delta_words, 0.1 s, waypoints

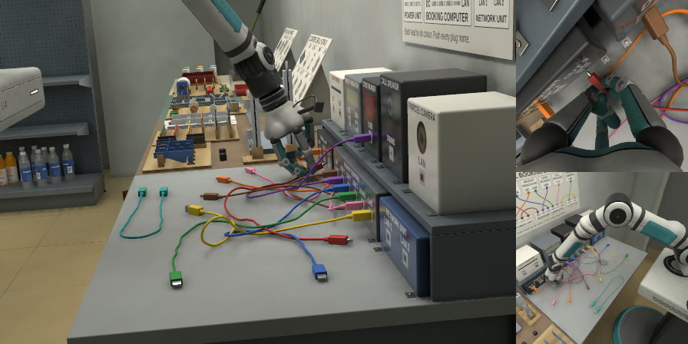R 87 349 1499, 41 91 0, -91 41 0, 29, tips 0 28 99, 12 -4 148, 12 16 147, -12 16 146, -13 -3 149. Base. Camera 379, -2 23 97, 100 7 0

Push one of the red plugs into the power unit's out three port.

R right 2 tipaway 0t500500500i488501494m500501500r499500501l512501494 B500500500
